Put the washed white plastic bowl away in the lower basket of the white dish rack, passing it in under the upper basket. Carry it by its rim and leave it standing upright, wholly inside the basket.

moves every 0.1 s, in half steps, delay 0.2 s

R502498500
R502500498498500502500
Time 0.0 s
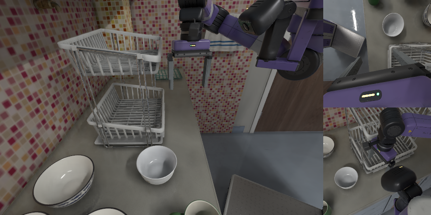C533 R523560374498600491401497485110e562513454

R502504494496502504460
R503512486494504506460
R503520476490506510460
R501530468483508513474
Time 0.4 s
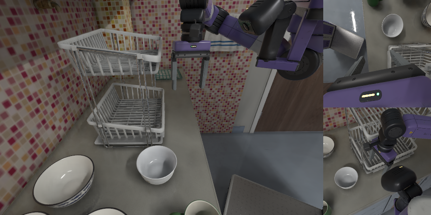C533 R523561373496599488401494486078e563514454

R498540462477510515500
R494546458475512517500
R492548454473512517500
R490550454471512515500
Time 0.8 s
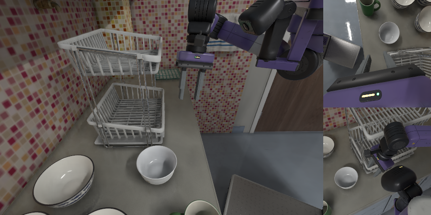C533 R522570365483595474402481496044e564523460

R488554451469514513500
R484558447469514513500
R480564445471516511500
R481568443474516507500
